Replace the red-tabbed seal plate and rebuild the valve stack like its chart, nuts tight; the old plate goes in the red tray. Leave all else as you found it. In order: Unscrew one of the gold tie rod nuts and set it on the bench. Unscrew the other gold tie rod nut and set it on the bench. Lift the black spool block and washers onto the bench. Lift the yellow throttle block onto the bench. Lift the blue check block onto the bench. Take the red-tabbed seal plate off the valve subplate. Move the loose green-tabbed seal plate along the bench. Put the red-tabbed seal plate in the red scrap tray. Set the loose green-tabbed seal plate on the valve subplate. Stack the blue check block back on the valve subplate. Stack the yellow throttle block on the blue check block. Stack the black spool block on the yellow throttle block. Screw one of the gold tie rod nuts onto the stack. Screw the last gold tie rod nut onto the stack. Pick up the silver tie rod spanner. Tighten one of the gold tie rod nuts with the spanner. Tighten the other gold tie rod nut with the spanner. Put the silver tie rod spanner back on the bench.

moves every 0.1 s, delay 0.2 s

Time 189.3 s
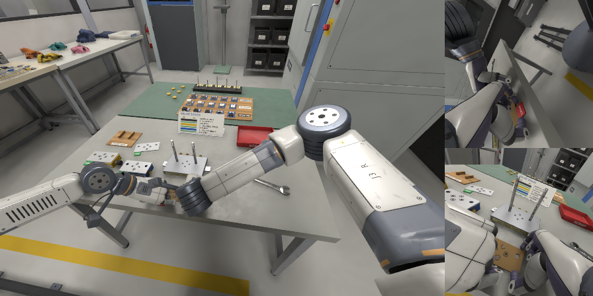C543 R473632334469595504514500599032t515515612i516578612m506545562r490543556l478542551e559555326 L453633328505594534401500513019t517477607i518430608m506455568r490458560l478459555e370575260 E498543

Rt498498504
Rt498497503i500504503 Lt500501500i500498499l500500502
R500503500 L499500500r500500501
R500502499 L499498500i500499500m500500501r500500501
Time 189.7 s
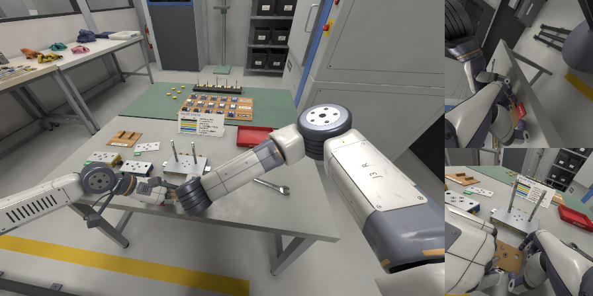C543 R473630334469595505514500599034t515514618i516579620m506545562r490543556l478542551e559555326 L453633328504594534401500513025t516481606i516426608m506456574r490460565l478460558e370575261 E498543

R500499499i500503500 L500494501
R499494500t497496500 L499489501t499505503i499494504
R493487501500500499500t500497499i500504500m500498512r500498510l501497508 L494483503t498508508i499493508
R486481502500500498500t502503499i500497500m500498510r500498508l501498507 L487478506i499492508
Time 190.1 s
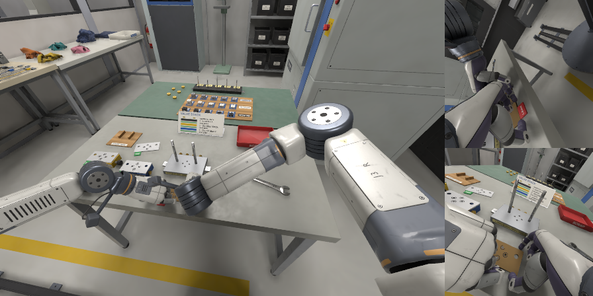C543 R474629333469595504514500599038t514511619i516582621m506545562r490543556l478542551e560554326 L452630327505594534401500513027t516482607i516424609m506456574r490460566l478461559e370574260 E498543

R479482503500500496500t502498497i499501496m500499510r500498509l501498507 L477473509
R477486504499500494500t501504499i500496499m500500502r500500503l500500502e472488497 L470469513t500502503
R479492503499500494500t501510499i501491499m500500498r500500498l500500499e475495497 L467469518e496486495
R484497502499500495500t500498498i500502498m500500501r500500501l500500501e483502498 L467471523
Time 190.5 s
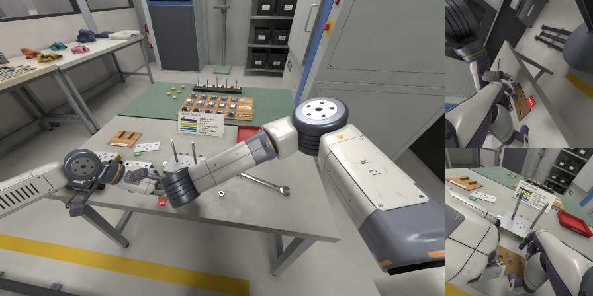C543 R466622335475597503514500599037t515511617i515582618m506543574r490540566l479539559e552549325 L444619331505594534401500513039t515490615i515416617m506456574r490460566l478461559e368569257 E498543

R492501502e491504499 L470474531
Re498504500 L475479537
L479482545
L483486548500498501500
